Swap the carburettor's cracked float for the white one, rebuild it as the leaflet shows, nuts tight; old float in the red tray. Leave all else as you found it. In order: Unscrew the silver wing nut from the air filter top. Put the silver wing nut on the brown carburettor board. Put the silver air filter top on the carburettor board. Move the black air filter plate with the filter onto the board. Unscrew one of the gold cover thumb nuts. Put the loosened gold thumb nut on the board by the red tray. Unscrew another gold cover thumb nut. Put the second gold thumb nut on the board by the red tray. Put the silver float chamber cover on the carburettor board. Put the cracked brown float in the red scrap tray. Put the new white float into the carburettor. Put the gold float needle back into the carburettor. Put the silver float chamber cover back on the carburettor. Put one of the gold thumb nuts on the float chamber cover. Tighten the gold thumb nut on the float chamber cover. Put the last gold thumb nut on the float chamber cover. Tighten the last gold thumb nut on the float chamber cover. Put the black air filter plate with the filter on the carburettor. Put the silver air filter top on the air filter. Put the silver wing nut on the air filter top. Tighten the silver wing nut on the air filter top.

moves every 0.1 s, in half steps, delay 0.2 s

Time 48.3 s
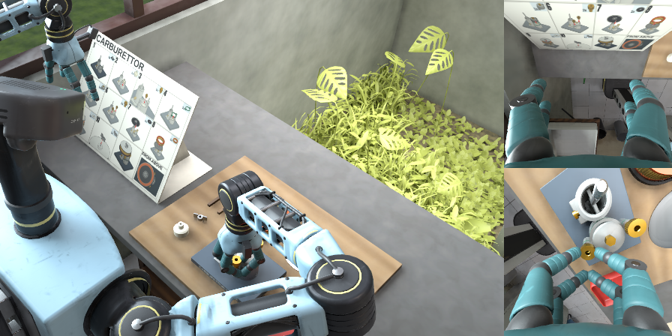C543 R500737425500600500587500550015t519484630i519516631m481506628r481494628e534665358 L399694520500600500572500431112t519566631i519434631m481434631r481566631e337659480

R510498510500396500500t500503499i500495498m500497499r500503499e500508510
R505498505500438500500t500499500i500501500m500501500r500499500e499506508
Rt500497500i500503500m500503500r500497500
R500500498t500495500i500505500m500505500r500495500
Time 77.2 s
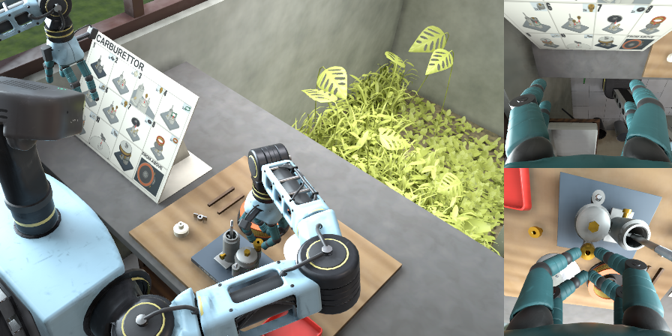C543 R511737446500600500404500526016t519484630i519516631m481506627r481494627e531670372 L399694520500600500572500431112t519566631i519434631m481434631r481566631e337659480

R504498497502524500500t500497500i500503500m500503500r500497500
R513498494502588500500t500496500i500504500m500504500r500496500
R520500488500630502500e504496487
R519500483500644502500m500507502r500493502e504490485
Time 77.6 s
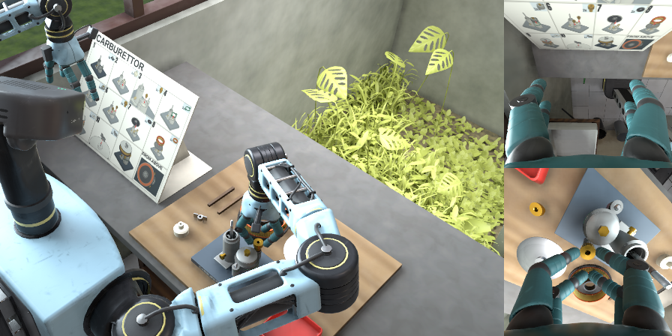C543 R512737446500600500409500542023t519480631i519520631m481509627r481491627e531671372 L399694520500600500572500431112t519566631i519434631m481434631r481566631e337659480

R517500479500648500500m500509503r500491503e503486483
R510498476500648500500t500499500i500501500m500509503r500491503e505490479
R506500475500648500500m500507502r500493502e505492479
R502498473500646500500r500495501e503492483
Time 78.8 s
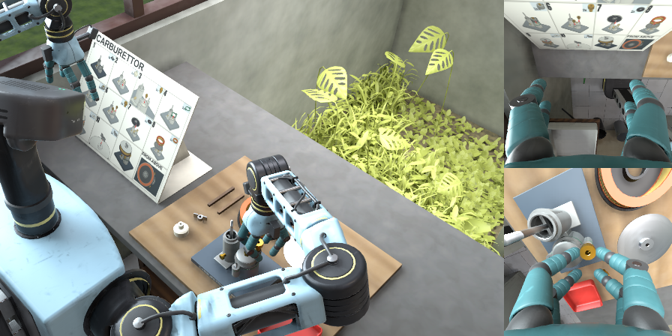C543 R511737437500600500593500537017t519483631i519517631m481514630r481486630e533666365 L399694520500600500572500431112t519566631i519434631m481434631r481566631e337659480

R516498511500372500500m500488494r500512494
R515498516500356500500t500513496i500481492m500491497r500508497e500512510
R511498518500352500500m500492497e497506517
R506498521500352500500e495506521
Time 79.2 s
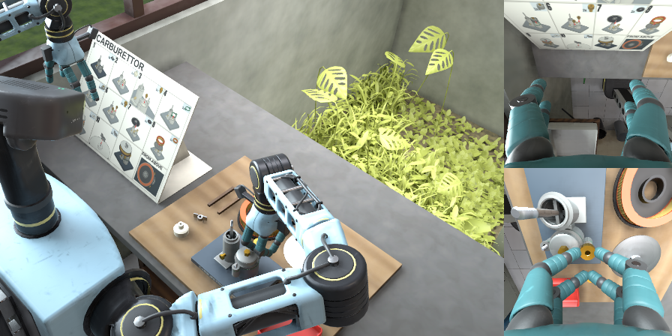C543 R514737439500600500554500584016t519484630i519516630m481506627r481494627e533668366 L399694520500600500572500431112t519566631i519434631m481434631r481566631e337659480

R500498522500352500500e495508521
R495498521500354500500e495510521
R491498520500354500500e495510521
R487498516500354500500e495506519
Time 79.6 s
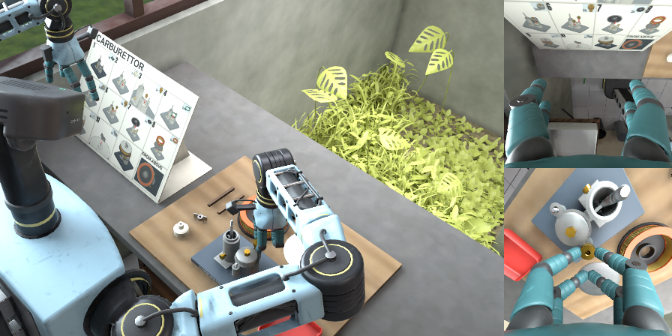C543 R514737443500600500458500591016t519484631i519516630m481506627r481494627e532669369 L399694520500600500572500431112t519566631i519434631m481434631r481566631e337659480

R482500513500352500500e495508519
R479498508500360502500t500509496i500485494m500494497r500506497e496504513
R484498503500396502500t500503499i500495498m500498499r500502499
R490498500502438500500t500499500i500501500m500501500r500499500
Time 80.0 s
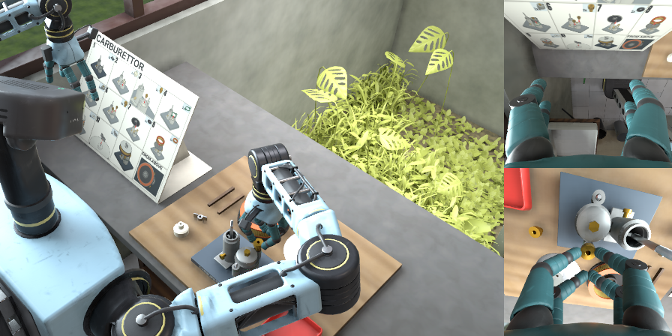C543 R511737446500600500404500527016t519484631i519516631m481506627r481494627e531670373 L399694520500600500572500431112t519566631i519434631m481434631r481566631e337659480

R496498499502474500500t500497500i500503500m500503500r500497500
Rt500495500i500505500m500505500r500495500
Rt500494500i500506500m500510502r500490502
Rt500497500i500503500m500511503r500489503
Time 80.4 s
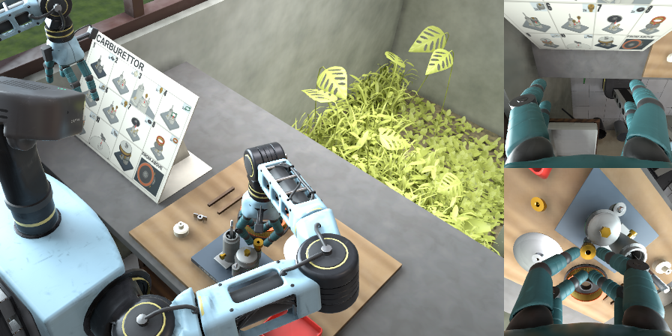C543 R510736446500600501400500509022t519481631i519520631m481509627r481491628e531671373 L399694520500600500572500431112t519566631i519434631m481434631r481566631e337659480

R499500496m500509503r500491503
R501500496500508500500i500499500m500506502r500494502
R507500495500550500500m500504501r500496501
R515500491500596500500
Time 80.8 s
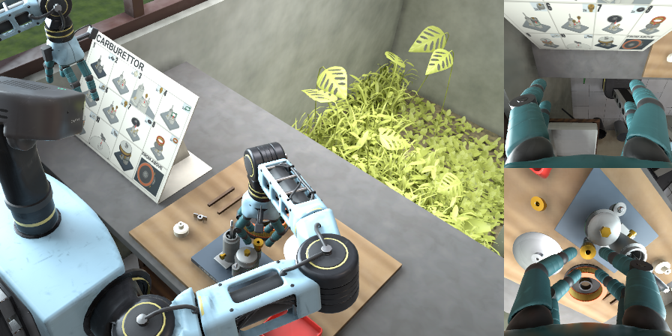C543 R510737446500600501400500510029t519477631i519523631m481519631r481481631e531671373 L399694520500600500572500431112t519566631i519434631m481434631r481566631e337659480

R520500488500632500500e502492489
R519500483500644500500e504490485
R517498479500646500500e504492485
R510498476500646500500e505494481
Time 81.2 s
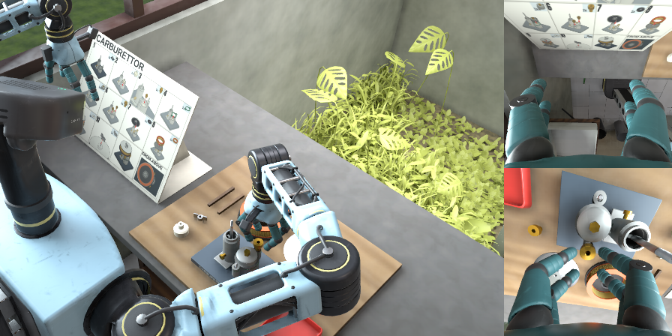C543 R513737445500600500428500570028t519478631i519522631m481521631r481479631e532670371 L399694520500600500572500431112t519566631i519434631m481434631r481566631e337659480

R506500475500646500500e505492479
R502500473500648500500e503492483
R496498474500648500500e503488481
R490498475500648500500t500505500i500496500m500495500r500505500e502490486
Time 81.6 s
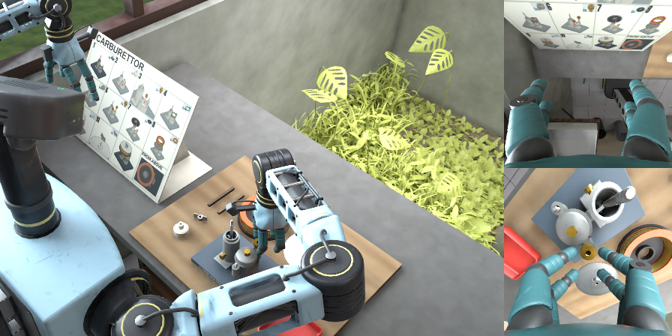C543 R514737440500600500520500598028t519478631i519522631m481522631r481478631e533668367 L399694520500600500572500431112t519566631i519434631m481434631r481566631e337659480

R486498480500646500500e500488490
R483500483500640500500t500505500i500496500r500505500e501492492
R486500488500604500500t500504500i500496500m500496500r500504500e500494498
R493500493502552500500t500502499i500498499m500498499r500502499
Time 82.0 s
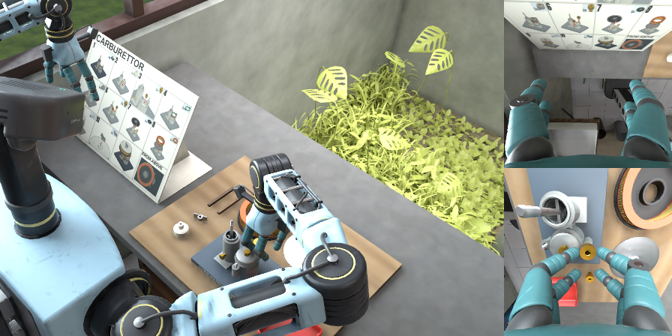C543 R512737437500600500587500549020t519482631i519518631m481517631r481483631e533666365 L399694520500600500572500431112t519566631i519434631m481434631r481566631e337659480

R504498501502476500500t500506498i500490497m500491497r500509497
R513498506500412500500t500510496i500484494m500485494r500515494
R516498511500372500500t500512495i500482492m500484493r500516493e499508508
R515500516500356500500t500514495i500481492m500488494r500512494e498508512
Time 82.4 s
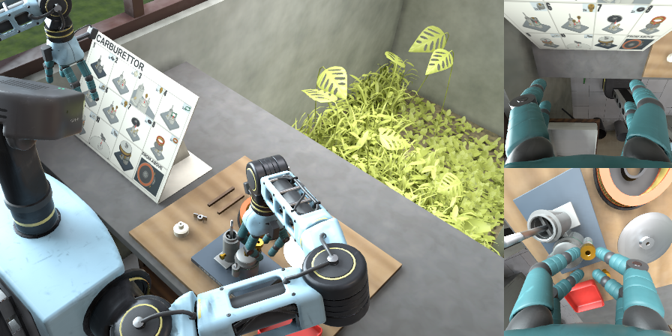C543 R512737437500600500584500555017t519483631i519517631m481509628r481491629e533667365 L399694520500600500572500431112t519566631i519434631m481434631r481566631e337659480

R511498518500352500500m500491496r500509496e497506517
R506498521500352500500e497510519
R500498522500352500500e496510523
R495498521500354500500e495510521
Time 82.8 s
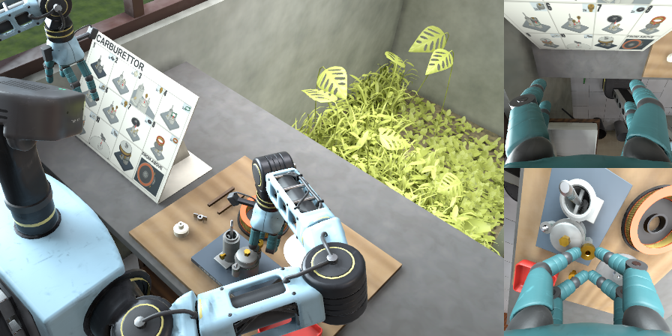C543 R514737441500600500512500599016t519484631i519516630m481506627r481494627e533668367 L399694520500600500572500431112t519566631i519434631m481434631r481566631e337659480

R491498520500354500500e495506519
R485498517502352500500e495508519
R482498513500352500500e495508519
R479498508500360500500t500510497i500486495m500493497r500507497e496508515
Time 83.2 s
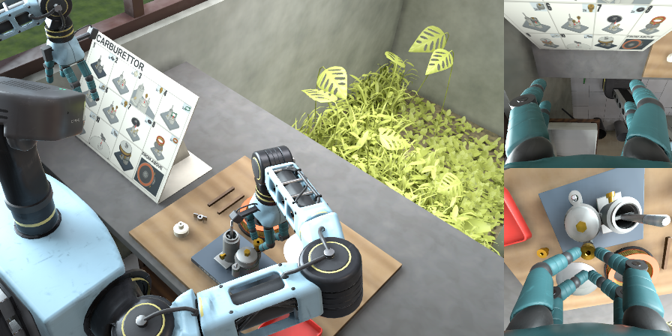C543 R513737445500600500423500563016t519484631i519516630m481506627r481494627e532670371 L399694520500600500572500431112t519566631i519434631m481434631r481566631e337659480

R484498503500396500500t500503499i500495498m500498499r500502499e498508511
R492498499500448500500t500499500i500501500m500501500r500499500e499502504
R504500497500524500500t500497500i500503500m500503500r500497500e500496498
R513500494500588500500t500495500i500504500m500505500r500495500
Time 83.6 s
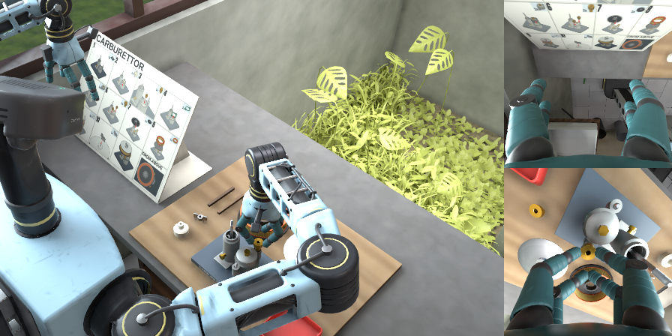C543 R510737446500600500401500514019t519483631i519518631m481507628r481493628e531671373 L399694520500600500572500431112t519566631i519434631m481434631r481566631e337659480

R518500487502630500500t500495500i500505500m500510502r500490502
R519498483502644500500t500497500i500502500m500511503r500489503e505496483
R517498479500646500500i500501500m500509503r500490503e505492481
R512498476500646502500m500506502e503488483
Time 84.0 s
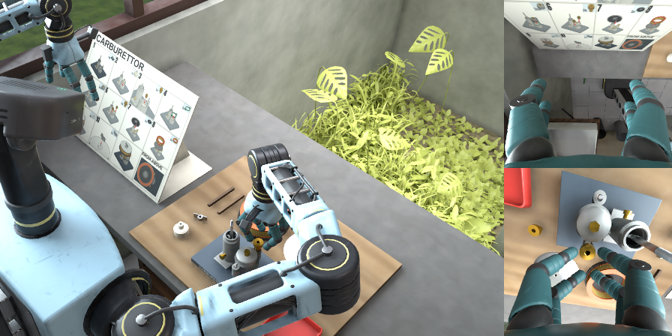C543 R513737444500600501436500577028t519478631i519522631m481517630r481483630e532670371 L399694520500600500572500431112t519566631i519434631m481434631r481566631e337659480

R506500475500648502500m500504501r500496501
R502500473500648500500
R496500474500648500500
R492500475500646500500t499505500i500495500m500495500r500505500e502490486
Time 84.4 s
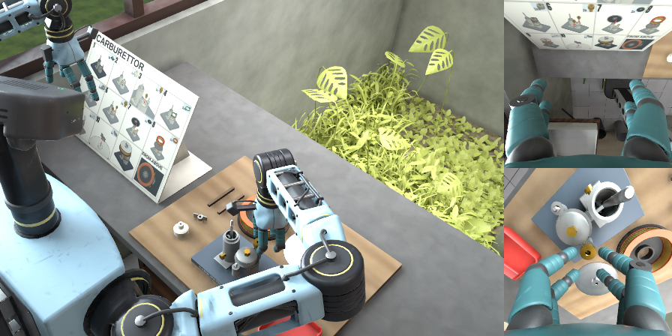C543 R514737441500600500509500600028t519478631i519522631m481521631r481479631e533669367 L399694520500600500572500431112t519566631i519434631m481434631r481566631e337659480

R486500478500646500500m500495500e500486490
R483498483500640500500t500505500i500495500m500495500r500505500e499486494
R486498488500604500500t500502500i500498500m500499500r500501500e499492496
R493500493500554500500t500503499i500495498m500495498r500505498
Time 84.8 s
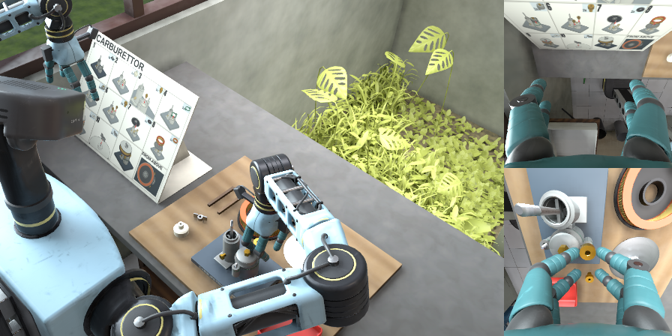C543 R512737437500600500582500557020t518482631i519518631m481517631r481483631e533667365 L399694520500600500572500431112t519566631i519434631m481434631r481566631e337659480

R504500499500476500500t500508497i500487495m500488495r500512495
R511498506500412500500t500512495i500481492m500482492r500518492
R516498511500370500500e499506508
R515498516500356500500t500513495i500481492r500510496
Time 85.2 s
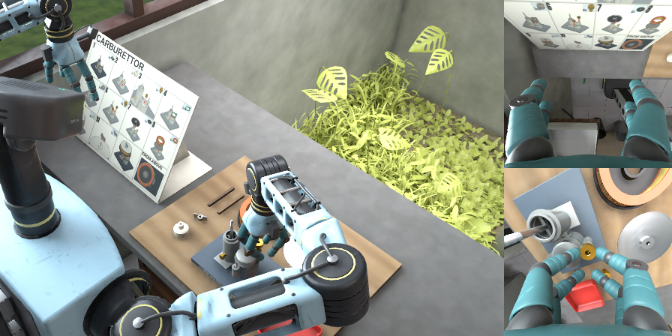C543 R513737438500600500578500563016t518484630i519516630m481506627r481494627e533667365 L399694520500600500572500431112t519566631i519434631m481434631r481566631e337659480

R509498519500354500500m500492497
R504498522500352500500
R500498522500352500500e495506521
R493498521500352500500e494504523
